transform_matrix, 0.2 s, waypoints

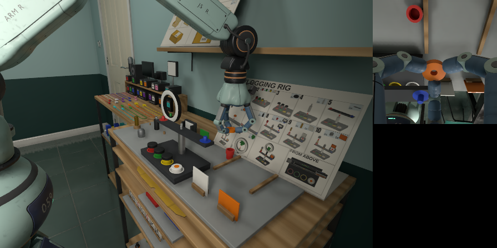R 585 -29 961, 1 0 -100, -17 -98 0, 23, tips 0 -20 132, 16 10 132, -17 9 132. Base. Camera 281 -512 1195, 30 89 -35, 95 -32 1
matrix: 0.985 -0.174 0.012 0.585 -0.174 -0.985 -0.002 -0.029 0.012 0.000 -1.000 0.961; gripper: 0.023; thumb: 0.000 -0.020 0.132; index: 0.016 0.010 0.132; middle: -0.017 0.009 0.132
base: 0.000 0.000 0.000

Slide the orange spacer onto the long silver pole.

matrix: 0.995 0.104 -0.001 0.548 0.104 -0.995 0.002 0.008 0.000 -0.002 -1.000 0.985; gripper: 0.009; thumb: 0.000 -0.010 0.125; index: 0.001 0.001 0.120; middle: -0.002 0.001 0.121
